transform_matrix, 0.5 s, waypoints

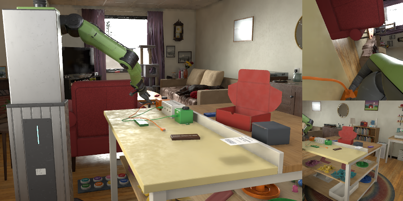R 377 -614 56, 8 -66 -75, 99 14 -1, 5, tips 14 32 124, 16 60 125, 6 45 63, -10 44 55. Base. Camera -1499 -369 387, 98 -13 -17, -14 -99 -1
matrix: -0.114 0.990 0.082 0.377 0.742 0.139 -0.656 -0.614 -0.661 -0.014 -0.750 0.056; gripper: 0.005; thumb: 0.014 0.032 0.124; index: 0.016 0.060 0.125; middle: 0.006 0.045 0.063; ring: -0.010 0.044 0.055
base: 0.000 0.000 0.000

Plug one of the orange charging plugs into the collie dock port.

matrix: -0.113 0.989 0.096 0.380 0.732 0.148 -0.665 -0.627 -0.672 -0.005 -0.741 0.046; gripper: 0.000; thumb: 0.016 0.044 0.121; index: 0.017 0.048 0.121; ring: -0.010 0.043 0.056
